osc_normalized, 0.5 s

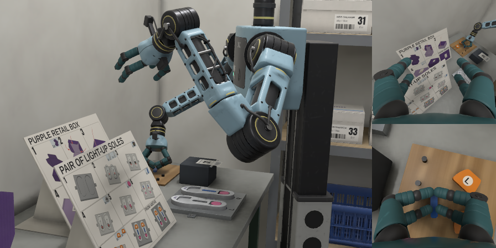R 357 -385 25, 6 51 -86, 99 -13 -1, 0, tips 19 -7 108, 19 7 108, -19 10 109, -19 -10 109. L 412 197 454, 44 -69 -57, -85 -53 0, 85, tips 19 51 131, 19 -51 131, -19 -51 131, -19 51 131. Base. Camera 383 1582 592, -7 -98 -19, -100 6 3

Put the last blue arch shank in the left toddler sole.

[-0.004, 0.003, 0.022, 0.000, 0.000, 0.000, 1.00, 0.000, 0.000, 0.000, 0.000, 0.000, 0.000, 0.000, 0.000, 0.000, 0.000, 0.000, 0.000, 0.001, -0.002, 0.000, 0.000, 0.000, 0.000, -0.53, 0.000, 0.000, 0.000, 0.000, 0.000, 0.000, 0.000, 0.000, 0.000, 0.000, 0.000, 0.000, 0.000, 0.000, 0.000]
